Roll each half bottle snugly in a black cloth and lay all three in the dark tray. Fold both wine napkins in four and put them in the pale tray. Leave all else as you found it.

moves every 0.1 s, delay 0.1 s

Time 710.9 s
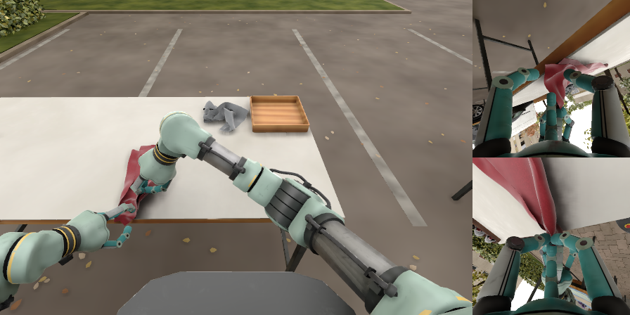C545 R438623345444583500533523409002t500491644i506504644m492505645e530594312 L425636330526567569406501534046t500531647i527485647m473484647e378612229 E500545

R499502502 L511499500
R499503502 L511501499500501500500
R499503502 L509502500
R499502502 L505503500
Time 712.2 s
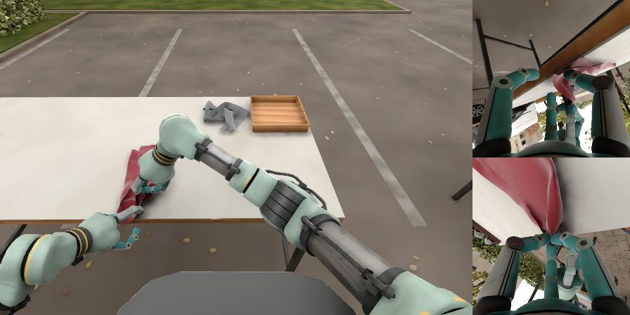C545 R437625348444583500533523409002t500491644i506504644m492505645e528594312 L429639330526567569406501535046t500531647i527485647m473484647e381615229 E500545

hold
L499499500
L497499500
L496499501
L496499501
L496499502
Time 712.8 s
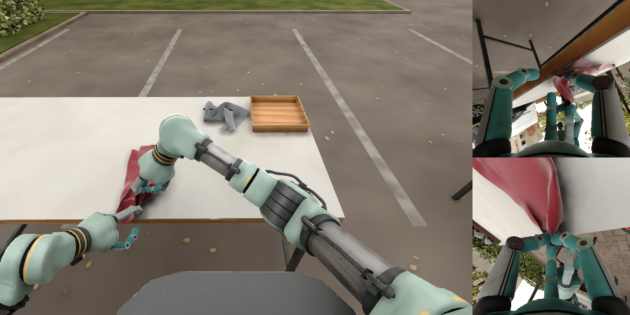C545 R437625348444583500533523409002t500491644i506504644m492505645e528594312 L428640331526567569406501535046t500531647i527485647m473484647e381615229 E500545

L496499501
L496499501t500501500
L496500501
L496500502
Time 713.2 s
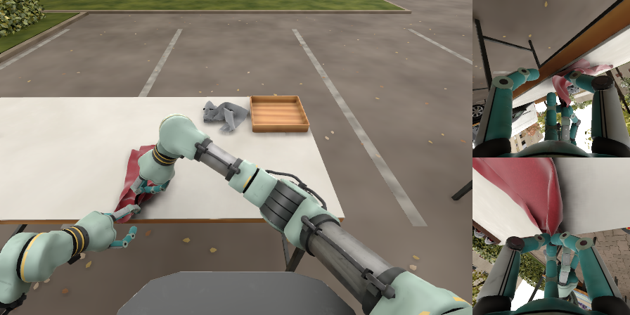C545 R437625348444583500533523409002t500491644i506504644m492505645e528594312 L426640332526567569406501535046t500531647i527485647m473484647e380614229 E500545

L496499501
L495499501
L495499501
L497499501t500502501
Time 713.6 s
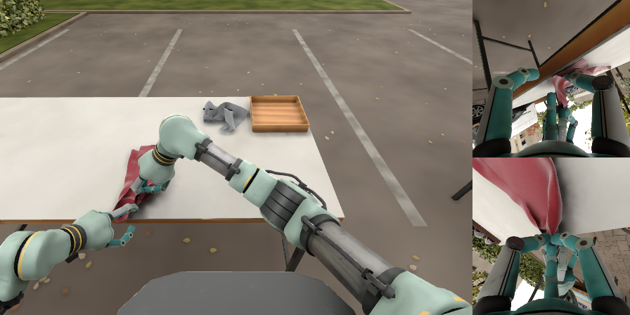C545 R437625348444583500533523409002t500491644i506504644m492505645e528594312 L424640333526567569406501535046t500531646i527485647m473484647e380613229 E500545

hold
hold
Lt500502501
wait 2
L501498499t500502500
L501496499
L500494499t500502500
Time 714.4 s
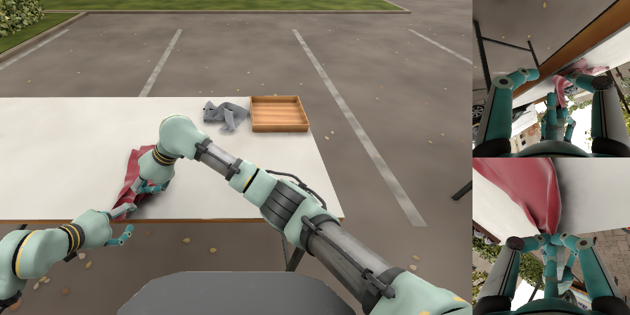C545 R437625348444583500533523409002t500491644i506504644m492505645e528594312 L424640333526567569406501535047t500532647i527485647m473484647e379613229 E500545

L500492499501500500500t500504500i503498500m497498500
L500491499501500501500t500502500
L500492498502501502500
L498495497503503504500
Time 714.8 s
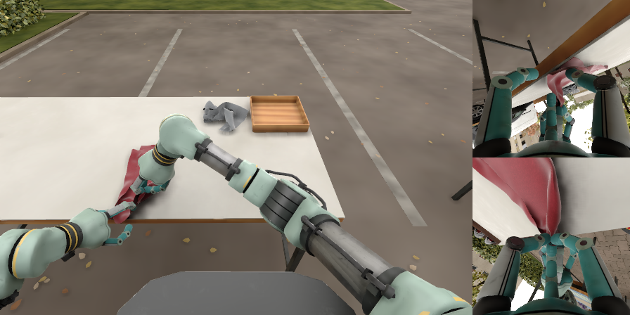C545 R437625348444583500533523409002t500491644i506504644m492505645e528594312 L423638333526567570406500535053t500535647i529483647m470483647e379612229 E500545

L497499494503505506500
L496501492504507507500
L496501492504508508500
L496502493504508508500
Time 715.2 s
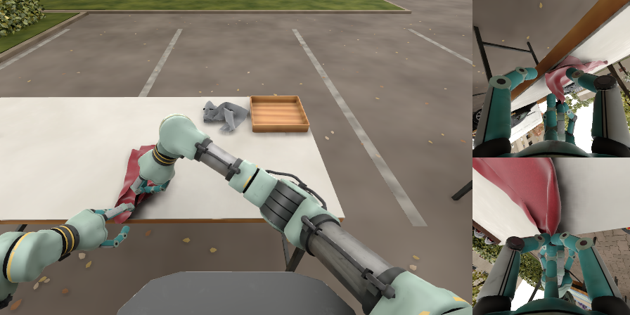C545 R437625348444583500533523409002t500491644i506504644m492505645e528594312 L422637331526566571409492541054t500535647i530483647m470483647e377609226 E500545

L496502495504507507500
L495502498504506506500
L494501500503505505500
L494501502502504505500
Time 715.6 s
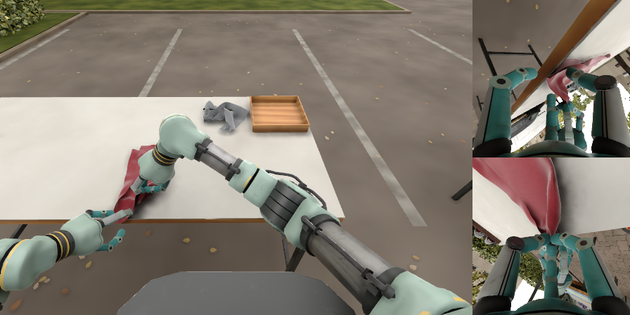C545 R437625348444583500533523409002t500491644i506504644m492505645e528594312 L420639330526565572414482548054t500535647i530483647m470483647e375606224 E500545

L494500503502503504500
L496500503502502503500
L497499502
L499499500501501501500
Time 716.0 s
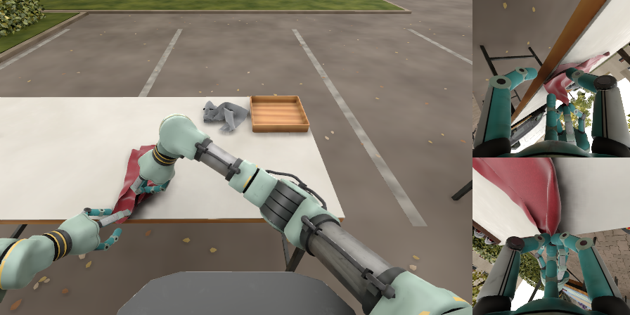C545 R437625348444583500533523409002t500491644i506504643m492505645e528594312 L418639331526564572417477551054t500535647i530483647m470483647e374605224 E500545

hold
hold
hold
R502498498
R502498496
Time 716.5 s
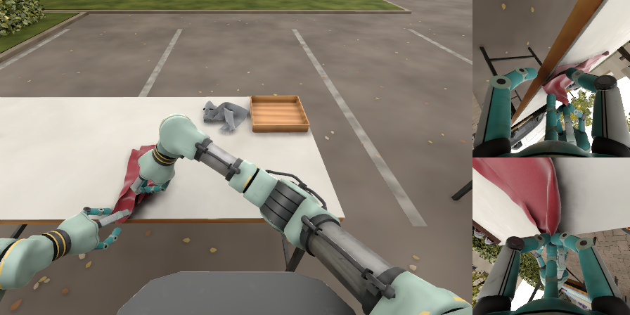C545 R437625348444583500533523409002t500491644i506504644m492505645e528594312 L417639331526564572417476551054t500535647i530483647m470483647e374605224 E500545

R503498494
R503498493
R504498491
R505498490500500501500
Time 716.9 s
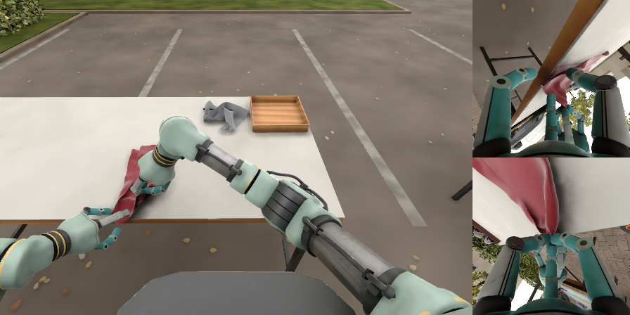C545 R438625346444583500533523409002t500491644i506504643m492505645e530595312 L417639331526564572417476551054t500535647i530483647m470483647e374605224 E500545

R505498489
R505498489
R505498489
R505498489
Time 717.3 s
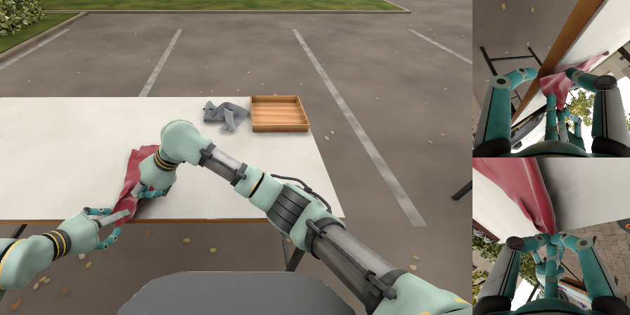C545 R439625342443582500533523409002t500491644i506504643m492505645e532598311 L417639331526564572417476551054t500535647i530483647m470483647e374605224 E500545

R504498489
R504497489
R504498490
R504498491
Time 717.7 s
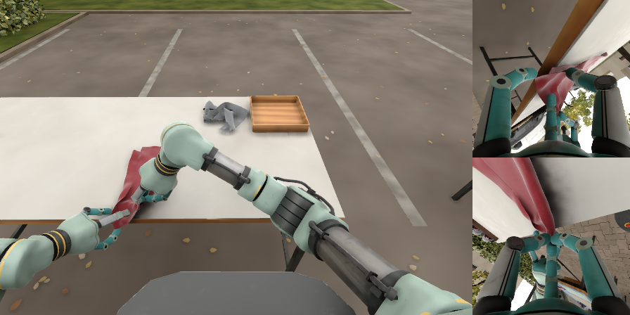C545 R440624339444583500533523409002t500491644i506504644m492505645e534599311 L417639331526564572417476551054t500535647i530483647m470483647e374605224 E500545

R503498493
R503498495
hold
hold
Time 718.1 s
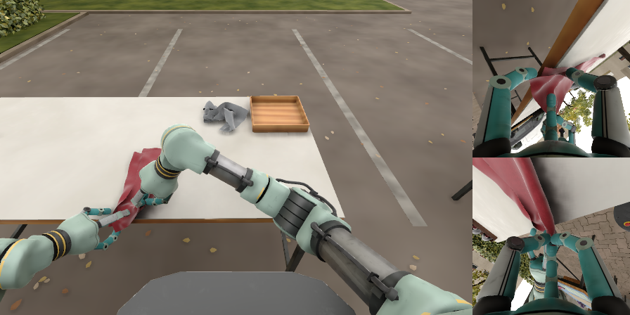C545 R441624337444583500533523409002t500491644i506504644m492505645e535600311 L417639331526564572417476551054t500535647i530483647m470483647e374605224 E500545

R501498498
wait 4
L501498501
L502499502
L502499504
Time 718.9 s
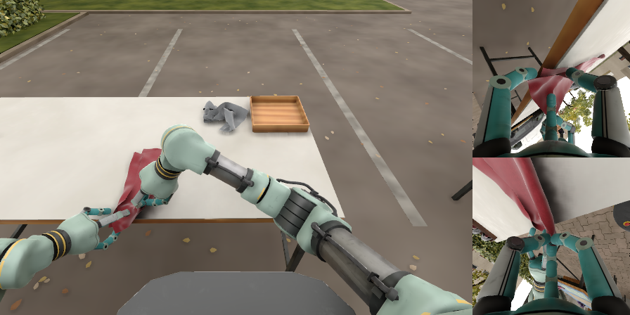C545 R441624336444583500533523409002t500491644i506504644m492505645e535600311 L417639332526564572417476551054t500535647i530483647m470483647e374605225 E500545

L503499504
L503498504
L503497503
L502494502
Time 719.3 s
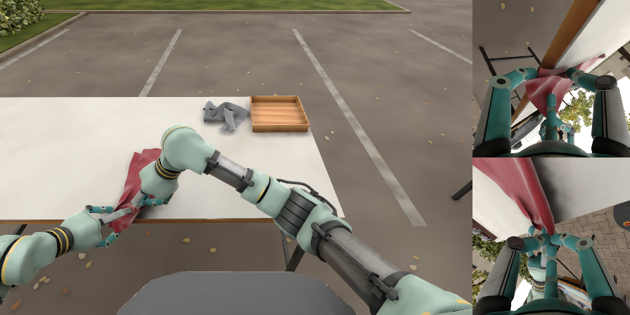C545 R441624336444583500533523409002t500491644i506504644m492505645e535600311 L418640333526564572417476551054t500535647i530483647m470483647e374606227 E500545

L502492500e495493507
L501490500e494492506
L501490500e495493506
L502490500e497496506
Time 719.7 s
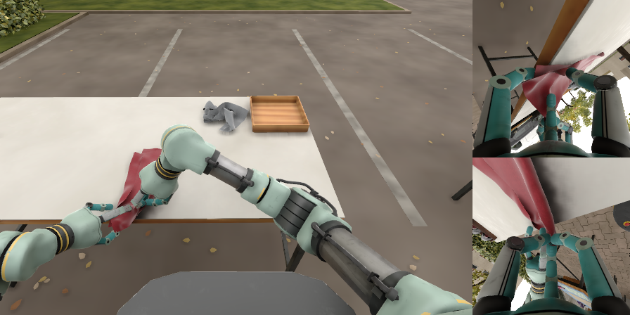C545 R441624336444583500533523409002t500491644i506504644m492505645e535600311 L418637334526564572417476551054t500535647i530483647m470483647e372604228 E500545

L502490500e498497506
L502491501e498497507
L502491503500501500500e498498508
L502493504
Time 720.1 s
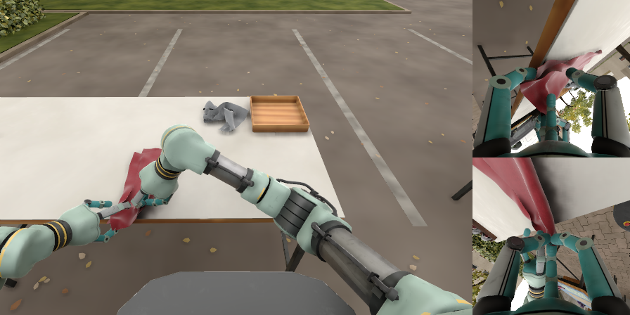C545 R441624336444583500533523409002t500491644i506504644m492505645e535600311 L419634335526564572417476551054t500535647i530483647m470483647e371603230 E500545

L501494505
L501495505
L502495504
L502496503
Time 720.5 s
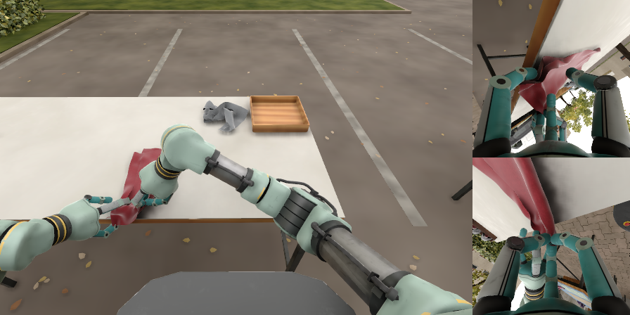C545 R441624336444583500533523409002t500491644i506504644m492505645e535600311 L419633337527564572418477552054t500535647i530483647m470483647e371603232 E500545

L502497502
L501498501
hold
hold
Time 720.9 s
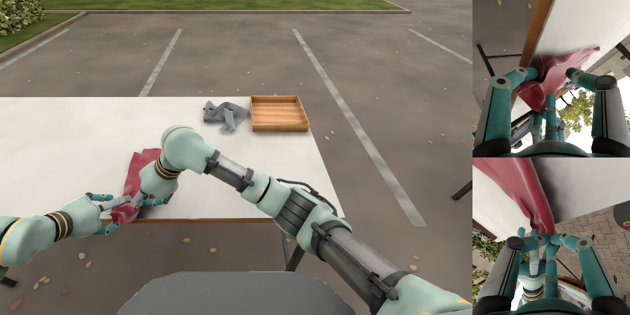C545 R441624336444583500533523409002t500491644i506504644m492505645e535600311 L419632338527564572418477552054t500535647i530483647m470483647e371603233 E500545

hold
L501499498500499501500t500497499i497502499m502501499
L500500498t500494498i492504498m507504498
L500501497t500495500i496502500m504502500
L500502497t500496501i497502501m503502501
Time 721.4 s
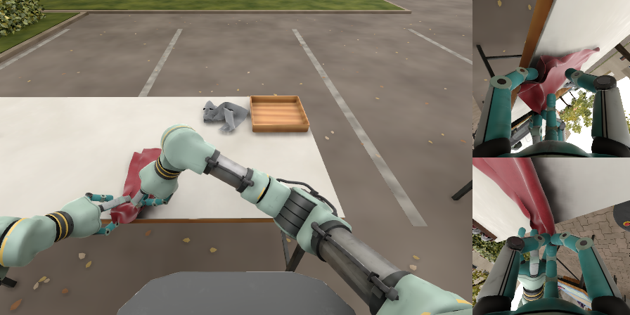C545 R441624336444583500533523409002t500491644i506504644m492505645e535600311 L419632337526565572417476551045t500531646i526485646m473485646e372603233 E500545

L500502497t500497501i498501501m502501501
L500502498t500499500i498501500m502501500
L500501498t500494498i491505497m508505497
L500501498t500495500i495503500m504502500
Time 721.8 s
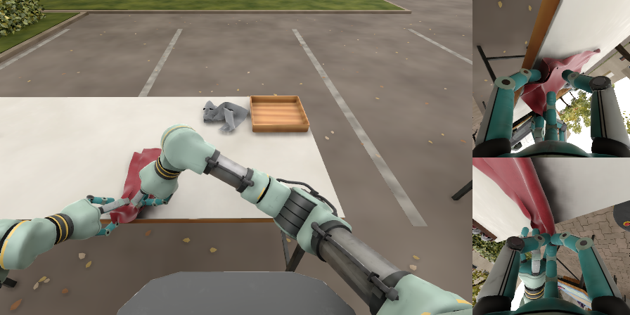C545 R441624336444583500533523409002t500491644i506504644m492505645e535600311 L419634337526565572417476551039t500528647i523486647m476486646e372603232 E500545

L500501497
L500501497t500497501i498501501m502501501
L501501497t500496500i497502500m503502500
L501502497t500495500i496503500m504502500
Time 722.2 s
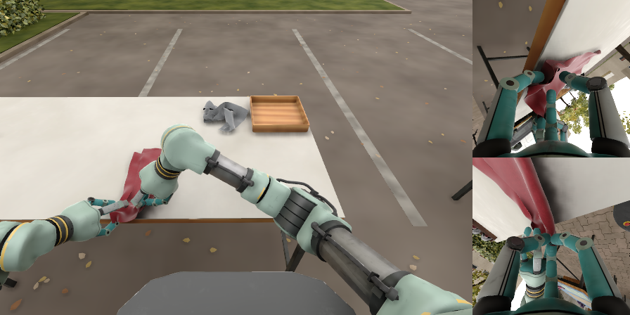C545 R441624336444583500533523409002t500491644i506504644m492505645e535600311 L418635336526564572417476551028t500522647i518489647m480488646e372604231 E500545

L501502497t500495500i496502500m504502500
L501501497t500495500i496502500m503502500
L500501497t500495500i496502500m504502500
L501501496t500495500i496503500m504502500
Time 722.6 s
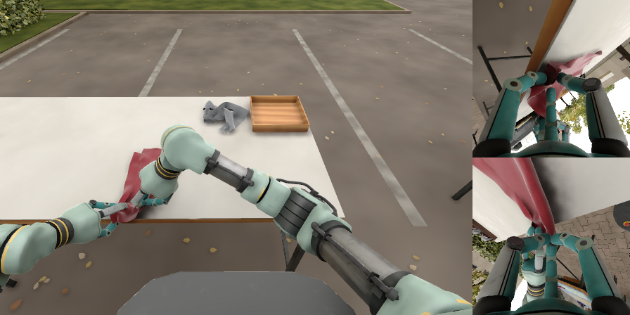C545 R441624336444583500533523409002t500491644i506504644m492505645e535600311 L418636336526564572417476551018t500516647i514492647m484491646e372604230 E500545

L501501496t500495500i496502500m504502500
L501501496t500495500i495503500m504502500
L501501497t500495500i495503500m504503500
L501501497t500495500i495503500m504503500
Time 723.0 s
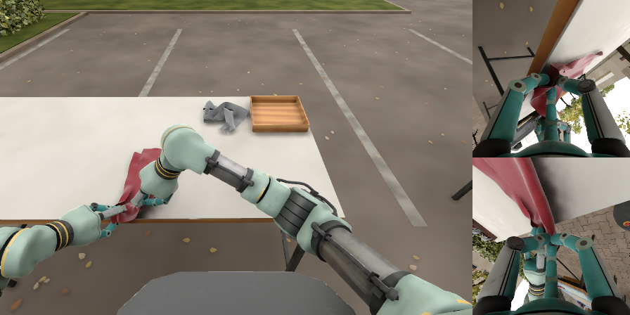C545 R441624336444583500533523409002t500491644i506504644m492505645e535600311 L418637335526564572417476551007t500510647i509494647m488493646e373605229 E500545

Lt500495500i494504499m504502500
Lt500494500i493504499m505502500
Lt500493499i497502498m506502500
Lt500492498m506502499
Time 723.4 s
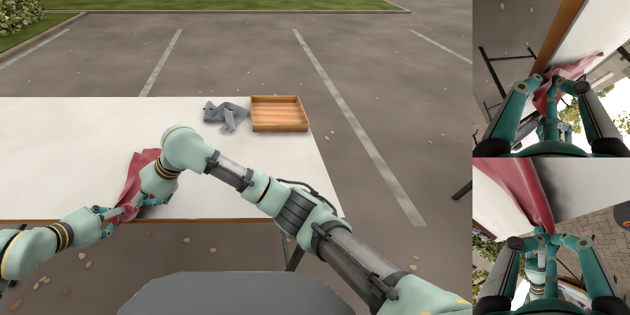C545 R441624336444583500533523409002t500491644i506504644m492505645e535600311 L418637334526565572417476551003t500507648i509494650m491496648e373605228 E500545

Lm507503499
Lm507503498
Li494506496m505503497
Lt500490495i487510493m511506493
Lt500485492i481513488m517510488
